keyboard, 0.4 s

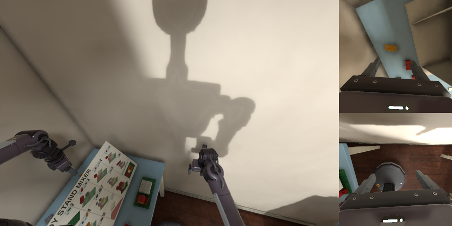R 179 725 267, 0 100 0, 99 0 -10, 110. L -555 685 278, 1 100 0, 81 -1 -59, 82. Base. Camera 872, 0 68 73, 100 0 0

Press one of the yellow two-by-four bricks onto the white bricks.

L> a18 f103 w9 e3
